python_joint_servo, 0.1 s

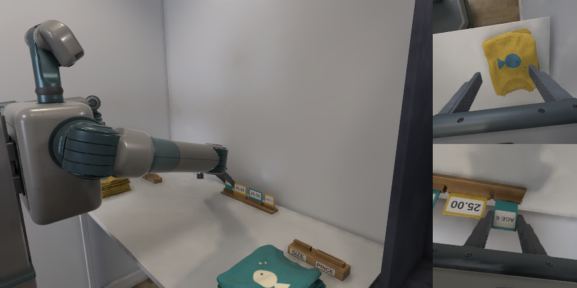R joints 75 -6 -94 57 -147 65 79, 832 126 70, 71 0 -71, 0 100 0, 49. L joints 76 102 -70 119 -84 95 19, 349 593 230, -1 0 -100, -1 100 0, 100. Torso joints 722. Base. Camera -114 -859 582, 64 73 -22, 75 -66 -2
right.servo_j([1.300, -0.103, -1.642, 1.000, -2.563, 1.132, 1.383])
right.gripper.move(0.049)
left.servo_j([1.331, 1.772, -1.219, 2.079, -1.469, 1.653, 0.327])
left.gripper.move(0.100)
torso.move(0.722)
base.move(0.000, 0.000, 0.000)

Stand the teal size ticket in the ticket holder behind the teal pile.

right.servo_j([1.317, -0.097, -1.633, 1.021, -2.550, 1.152, 1.376])
right.gripper.move(0.046)
